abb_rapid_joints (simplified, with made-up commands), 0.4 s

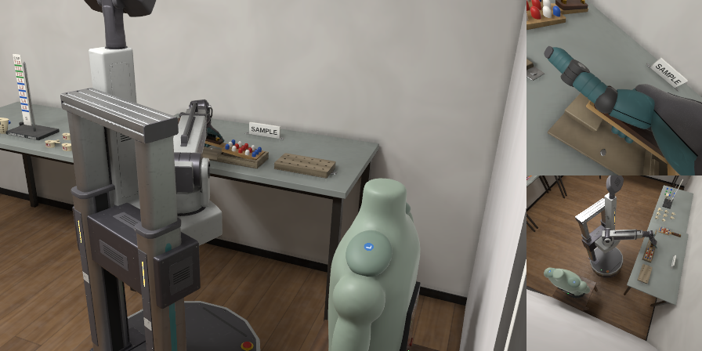R joints -43 95 52 -8 -67 25, 505 417 803, -16 2 -99, 93 34 -14, 0, tips 122 21 41, 19 28 91, 5 30 93, -9 29 92, -38 121 81. Torso joints 465. Base. Camera -989 -1329 1673, 67 62 -40, 69 -73 2
MoveAbsJ [-42.7,95.5,51.6,-8.0,-67.3,25.4], v10, fine, tool0;
g_MoveTo 0.0;
Set_thumb [121.6,21.2,41.4];
Set_index [18.6,28.1,90.8];
Set_middle [5.2,30.4,92.6];
Set_ring [-9.3,29.3,92.3];
Set_little [-38.3,120.6,81.0];
Set_torso [465.5];
Set_base [0.0,0.0,0.0];

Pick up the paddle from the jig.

MoveAbsJ [-42.7,96.3,52.5,-8.1,-68.2,25.3], v20, fine, tool0;
Set_index [18.8,29.9,93.4];
Set_ring [-7.7,28.6,90.8];
Set_little [-37.9,120.1,81.8];
Set_base [0.1,0.0,0.0];
